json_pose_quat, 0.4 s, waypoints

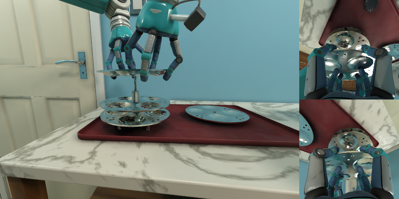R 445 147 147, 18 28 -94, -21 95 24, 64, tips 0 -40 123, 41 0 123, 0 38 123, -37 0 122. L 505 236 148, -19 -28 -94, 96 15 -24, 80, tips 0 47 123, 47 0 123, 0 -47 123, -47 0 123. Base. Head 22 11. Camera 165 35 142, 91 36 -20, 37 -93 0
{"right": {"position": [0.445, 0.147, 0.147], "rotation": [0.106, -0.094, 0.981, 0.131], "gripper": 0.064, "thumb": [0.000, -0.040, 0.123], "index": [0.041, 0.000, 0.123], "middle": [0.000, 0.038, 0.123], "ring": [-0.037, 0.000, 0.122]}, "left": {"position": [0.505, 0.236, 0.148], "rotation": [0.016, 0.627, 0.759, -0.174], "gripper": 0.080, "thumb": [0.000, 0.047, 0.123], "index": [0.047, 0.000, 0.123], "middle": [0.000, -0.047, 0.123], "ring": [-0.047, 0.000, 0.123]}, "base": [0.000, 0.000, 0.000], "head": [0.379, 0.197]}

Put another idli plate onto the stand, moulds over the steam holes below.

{"right": {"position": [0.445, 0.147, 0.136], "gripper": 0.063, "thumb": [0.000, -0.039, 0.123], "ring": [-0.037, 0.000, 0.123]}, "left": {"position": [0.505, 0.237, 0.137], "rotation": [0.016, 0.626, 0.760, -0.174], "index": [0.046, 0.000, 0.123]}}
